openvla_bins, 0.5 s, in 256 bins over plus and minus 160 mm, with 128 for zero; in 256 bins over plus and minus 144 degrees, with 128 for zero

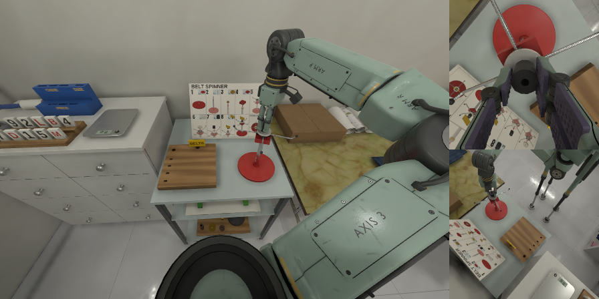R 154 -94 559, 0 70 71, -64 54 -54, 27. Base. Head -3 45. Camera 586, 0 -70 -71

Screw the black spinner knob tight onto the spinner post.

128 128 128 128 128 128 83 128 128 128 128 128
